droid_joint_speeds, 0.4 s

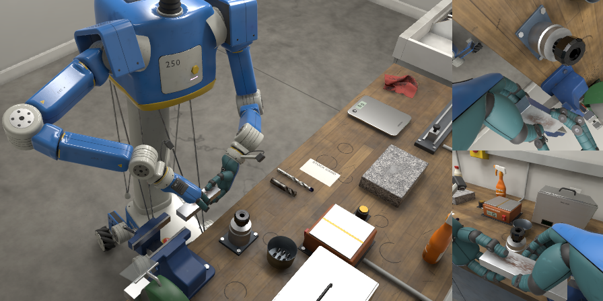R joints 29 77 -46 124 69 -35 48, 481 -161 1026, -13 49 -86, 97 26 0, 34, tips 15 22 124, 20 70 125, 3 71 125. L joints 12 12 -32 111 50 -64 145, 467 -121 1014, 24 -97 9, -2 8 100, 35, tips 15 -23 124, 21 -73 125, 4 -73 125. Torso joints 727. Base. Camera 1278 -727 2127, -57 47 -68, 58 81 7

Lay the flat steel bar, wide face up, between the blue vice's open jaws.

[0.00, 0.00, 0.00, 0.00, -0.01, 0.00, 0.00, 0.81, 0.000, 0.000, 0.000, 0.000, 0.000, 0.000, 0.000, 0.000, 0.000, 0.03, 0.01, -0.04, -0.02, 0.00, 0.04, 0.04, 0.65, 0.000, -0.002, 0.000, 0.000, 0.008, 0.000, 0.000, 0.008, 0.000, 0.001, 0.000, 0.000, 0.000]
